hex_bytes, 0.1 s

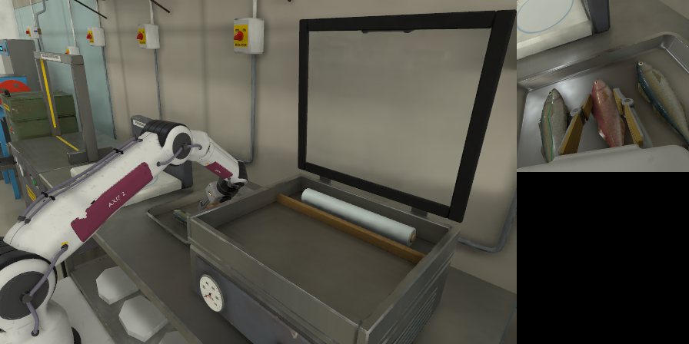R -181 587 1151, -43 71 56, 80 0 60, 48. Camera 613, 1 36 93, 100 -2 0

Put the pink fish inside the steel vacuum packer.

800800800800800800BBA
